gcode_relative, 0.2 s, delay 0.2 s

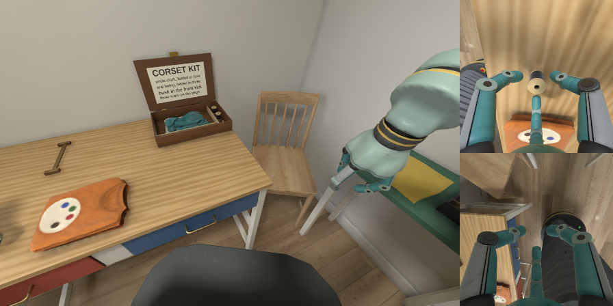R 389 -233 226, 17 0 -98, -98 0 -17, 40, tips 0 -28 147, 24 14 147, -24 14 147. L 196 712 40, 0 0 -100, 39 92 0, 51, tips 0 34 147, 29 -17 147, -29 -17 146. Base. Camera 106 11 549, 73 8 -68, 11 -99 0

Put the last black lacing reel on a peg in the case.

T1 G91 G1 X0.0 Y0.0 Z0.0 A0.0 B0.0 C0.0 S41.1
T2 G91 G1 X0.0 Y0.0 Z0.0 A0.0 B0.0 C0.0 S29.6
T2 M100 (thumb) 0.0 -9.9 0.0
T2 M100 (index) -8.7 5.2 0.0
T2 M100 (middle) 8.5 5.1 0.0
